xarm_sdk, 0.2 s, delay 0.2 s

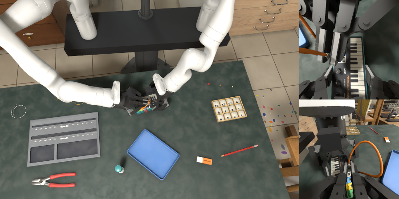R 560 -50 881, 2 88 -47, 100 -2 0, 7. L 530 -11 825, 11 -49 -86, -97 -23 0, 69. Camera 889 -64 1744, -37 4 -93, 8 100 1
right.set_servo_cartesian([559.7, -50.5, 881.1, 179.8, -61.9, 88.7])
right.set_gripper_position(69)
left.set_servo_cartesian([530.4, -11.0, 824.8, 179.9, -30.3, -76.6])
left.set_gripper_position(690)

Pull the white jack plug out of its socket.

right.set_servo_cartesian([566.2, -54.6, 889.1, 179.9, -61.6, 87.9])
right.set_gripper_position(1)
left.set_servo_cartesian([529.5, -10.6, 822.8, 180.1, -29.8, -76.7])
left.set_gripper_position(850)
